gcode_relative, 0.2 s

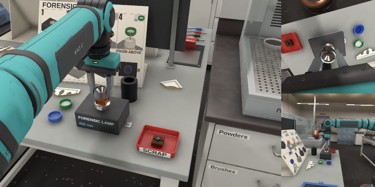R 597 281 117, 0 0 -100, -38 92 0, 43. Camera 156 -203 561, 65 50 -57, 62 -79 2

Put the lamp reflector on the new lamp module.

G91 G1 X-0.1 Y0.3 Z-5.5 A0.0 B0.0 C0.0 S33.5
